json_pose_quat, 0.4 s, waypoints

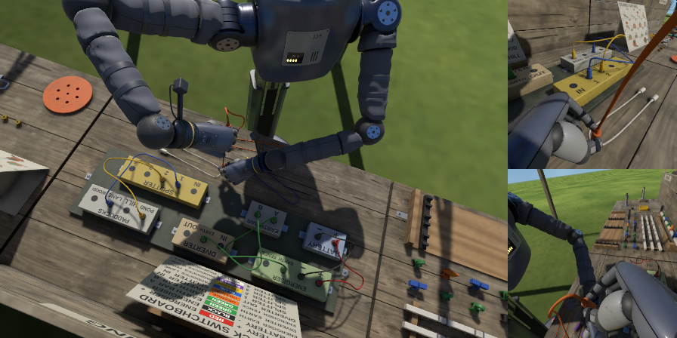R 337 -256 403, -58 34 -74, 50 87 0, 3, tips 11 34 124, 16 57 126, 6 46 62, -10 43 56, -22 42 51. L 278 -261 58, -54 -35 -76, -50 87 -5, 2, tips 14 -34 124, 16 -57 125, 7 -44 65, -10 -41 58, -22 -41 52. Base. Camera 765 -330 1081, -41 16 -90, 19 98 9
{"right": {"position": [0.337, -0.256, 0.403], "rotation": [0.349, -0.240, -0.901, -0.095], "gripper": 0.003, "thumb": [0.011, 0.034, 0.124], "index": [0.016, 0.057, 0.126], "middle": [0.006, 0.046, 0.062], "ring": [-0.010, 0.043, 0.056], "little": [-0.022, 0.042, 0.051]}, "left": {"position": [0.278, -0.261, 0.058], "rotation": [0.325, 0.233, -0.910, 0.111], "gripper": 0.002, "thumb": [0.014, -0.034, 0.124], "index": [0.016, -0.057, 0.125], "middle": [0.007, -0.044, 0.065], "ring": [-0.010, -0.041, 0.058], "little": [-0.022, -0.041, 0.052]}, "base": [0.000, 0.000, 0.000]}

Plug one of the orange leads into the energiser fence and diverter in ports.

{"right": {"position": [0.344, -0.273, 0.398], "rotation": [0.293, -0.227, -0.919, -0.137], "gripper": 0.000, "thumb": [0.014, 0.047, 0.120], "index": [0.018, 0.044, 0.122], "middle": [0.006, 0.045, 0.063], "ring": [-0.010, 0.042, 0.056], "little": [-0.022, 0.042, 0.050]}, "left": {"gripper": 0.001, "thumb": [0.019, -0.056, 0.116], "index": [0.020, -0.035, 0.116], "middle": [0.007, -0.045, 0.063], "ring": [-0.010, -0.042, 0.057], "little": [-0.021, -0.041, 0.052]}, "base": [0.000, 0.000, -0.001]}
